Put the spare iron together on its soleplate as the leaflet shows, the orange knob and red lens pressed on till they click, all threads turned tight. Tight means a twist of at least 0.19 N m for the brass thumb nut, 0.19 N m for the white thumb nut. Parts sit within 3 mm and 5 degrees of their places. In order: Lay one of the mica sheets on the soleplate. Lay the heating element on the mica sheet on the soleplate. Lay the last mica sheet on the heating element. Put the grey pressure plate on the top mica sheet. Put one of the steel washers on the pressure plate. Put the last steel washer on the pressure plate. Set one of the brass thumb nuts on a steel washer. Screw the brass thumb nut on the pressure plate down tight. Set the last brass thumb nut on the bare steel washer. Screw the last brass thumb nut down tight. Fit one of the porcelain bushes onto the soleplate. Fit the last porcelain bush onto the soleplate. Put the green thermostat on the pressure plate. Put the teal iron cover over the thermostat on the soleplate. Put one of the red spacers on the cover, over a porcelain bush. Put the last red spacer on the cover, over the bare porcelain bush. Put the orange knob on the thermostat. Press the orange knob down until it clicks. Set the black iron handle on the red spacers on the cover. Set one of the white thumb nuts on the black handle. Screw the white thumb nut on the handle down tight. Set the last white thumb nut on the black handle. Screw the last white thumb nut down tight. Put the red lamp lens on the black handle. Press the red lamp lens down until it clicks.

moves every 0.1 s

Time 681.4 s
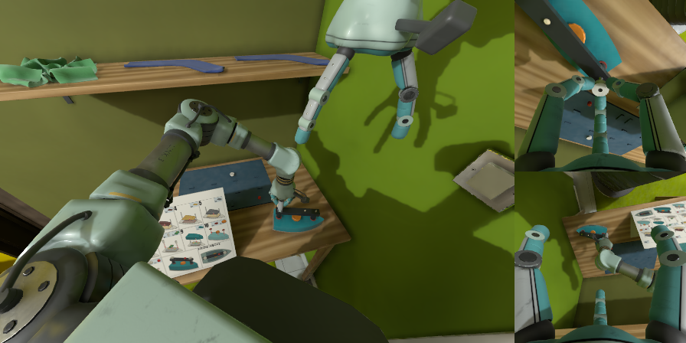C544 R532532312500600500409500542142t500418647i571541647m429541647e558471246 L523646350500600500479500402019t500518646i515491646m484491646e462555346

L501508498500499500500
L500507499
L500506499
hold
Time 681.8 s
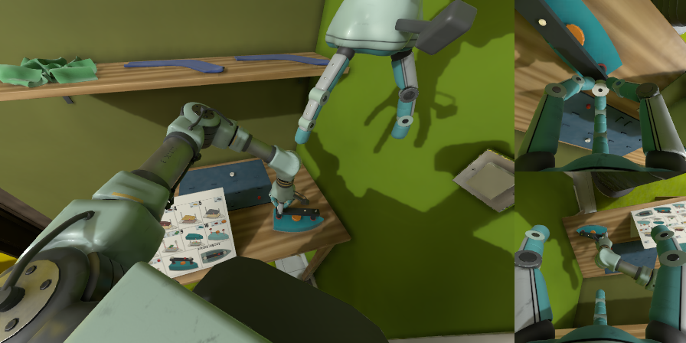C544 R532532312500600500409500542142t500418647i571541647m429541647e558471246 L523649349500600500480500402019t500518646i515491646m484491646e462556346

hold
hold
L500502499
L500503499
hold
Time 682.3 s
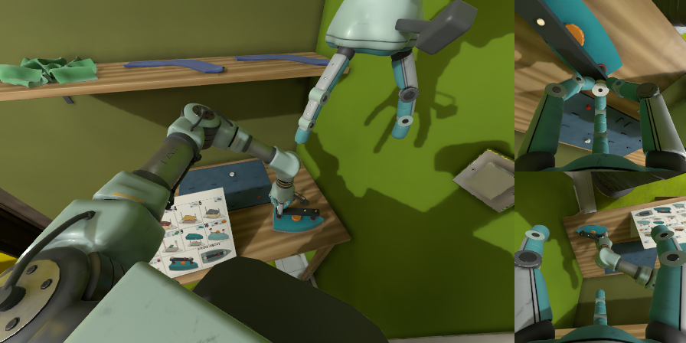C544 R532532312500600500409500542142t500418647i571541647m429541647e558471246 L523650350500600500480500402019t500518646i515491646m484491646e462557346

hold
hold
L501502498500503500500
L500502498500509500500
L500502498500529500500i491505496
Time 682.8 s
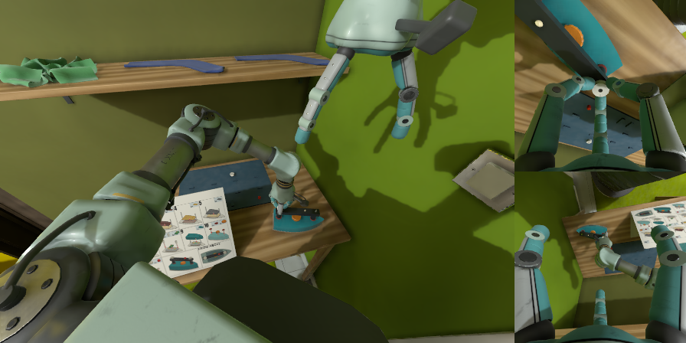C544 R532532312500600500409500542142t500418647i571541647m429541647e558471246 L523650350500600500476500403019t500518646i515491646m484492646e462557346

L500502498500549500500
L500502498500564500500
L500502499500570500500
L500502499500571500500
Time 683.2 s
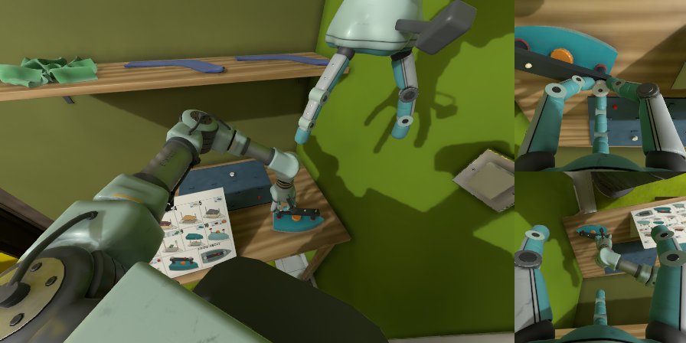C544 R532532312500600500409500542142t500418647i571541647m429541647e558471246 L523650349500600500422500437020t500518646i515491646m484492646e460561346

L500502499500571500500
L500502499500571500500
L500502499500571500500e497510499
L500502499500571500500i492506496
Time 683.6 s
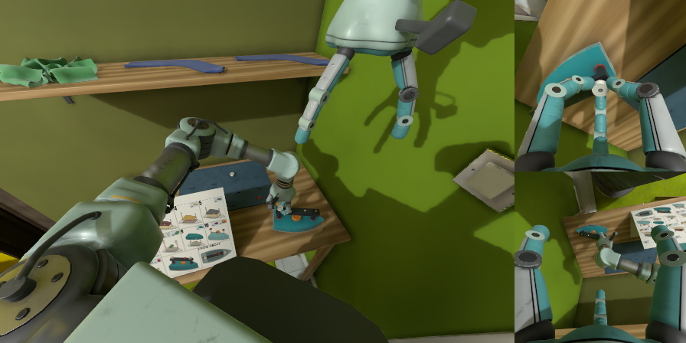C544 R532532312500600500409500542142t500418647i571541647m429541647e558471246 L523650350500600500401500516020t500518646i515491646m484492646e458566345

L500502499500571500500
L500502499500571500500
L500502499500571500500
L500502499500571500500
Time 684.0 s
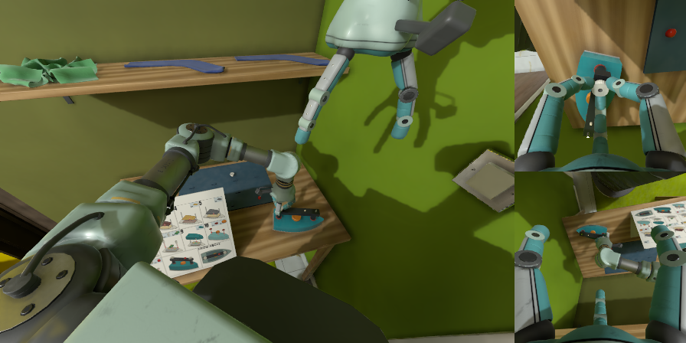C544 R532532312500600500409500542142t500418647i571541647m429541647e558471246 L523650350500600500447500585020t500518646i515491646m484492646e457570345

L500502499500571500500
L500502499500571499500
L500502499500571499500
L500502499500571500500
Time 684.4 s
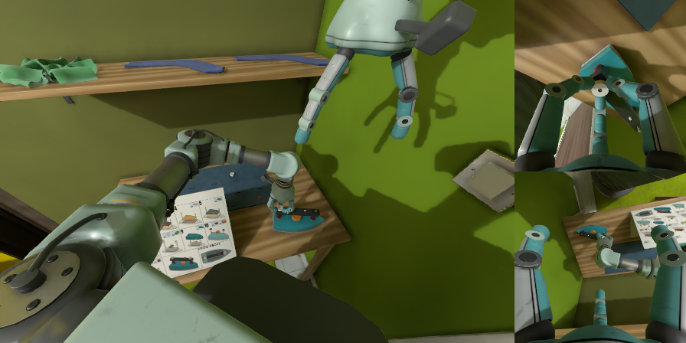C544 R532532312500600500409500542142t500418647i571541647m429541647e558471246 L523650350500600499528501596020t500518646i515491646m484491646e456574344

L500502499501571500500
L501502499501571500500
L501502499500568500500
L500502499500548500500
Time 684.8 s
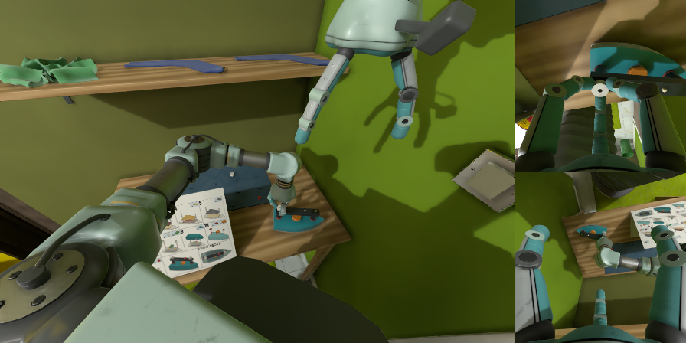C544 R532532312500600500409500542142t500418647i571541647m429541647e558471246 L523650350500600500590500544020t500517646i515491646m484491646e455578343

L500502499500525500500
hold
hold
hold
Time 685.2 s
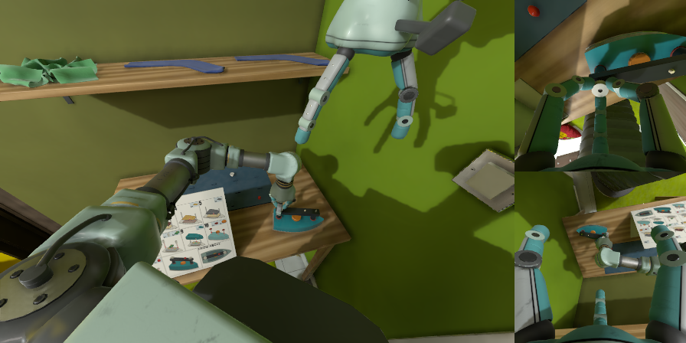C544 R532532312500600500409500542142t500418647i571541647m429541647e558471246 L523650350500600500597500523020t500517646i515491646m484491646e455578343

L500501499500497500500t500496498i496504498m505502498e502495501
L500501499500495500500t500499500i499500500m501500500
L500500499500495500500t500502500i501499500m499499500
L500499498t500503500i502498500m498499500
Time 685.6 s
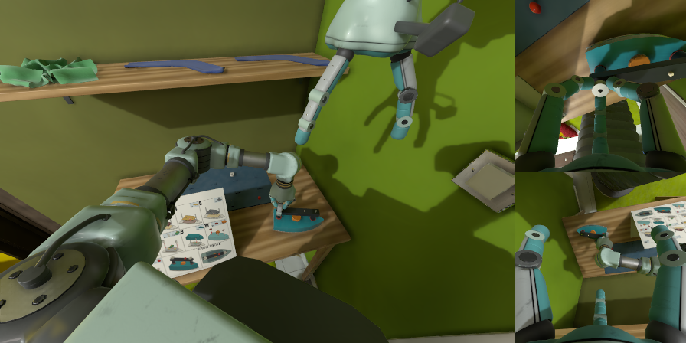C544 R532533312500600500409500542142t500418647i571541647m429541647e558471246 L523650350500600500596500527023t500519646i516490646m483490646e455578343

L500498498t500504500i504498500m497499500
L501497498500496500500
L501498498500477500500t500502500m498499500
L501499498500454500500t500502500i502499500
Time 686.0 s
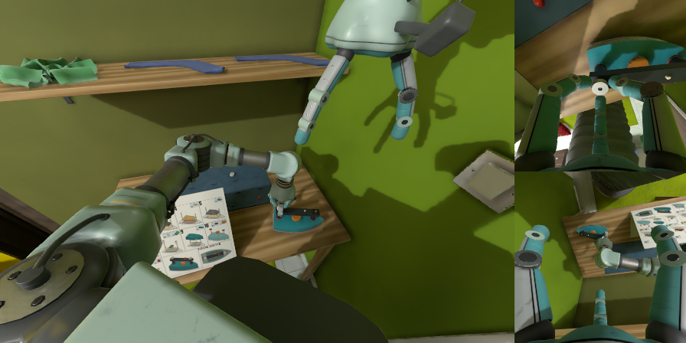C544 R532533312500600500409500542142t500418647i571541647m429541647e558471246 L523649349500600499591500541029t500523646i520489646m480489646e455577343

L500500499500438500500m499499500
L500501499500432500500
L500501499500431500500
L500500499500430501500m499499500
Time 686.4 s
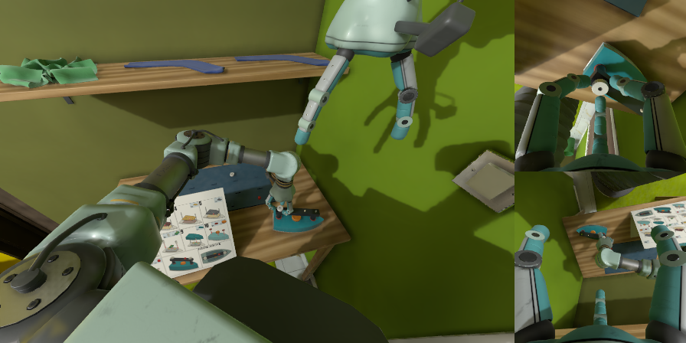C544 R532533312500600500409500542142t500418647i571541647m429541647e558471246 L523649350501600500534500594032t500524646i521488646m479488646e455574344

L501500499500430501500
L501500499500430500500
L500501498500430500500
L500500498500431500500
